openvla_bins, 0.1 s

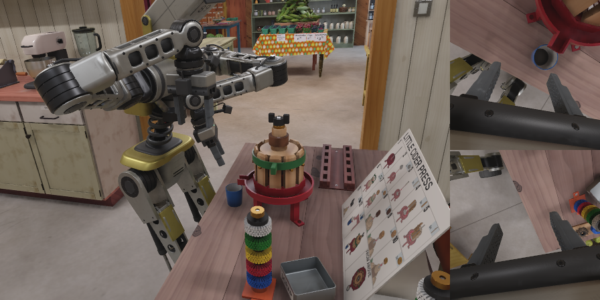R -75 -72 876, 6 91 41, 89 13 -43, 71. L -14 21 1134, 40 83 38, 2 41 -91, 70. Base. Camera 1394, -6 -91 -41

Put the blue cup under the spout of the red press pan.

done
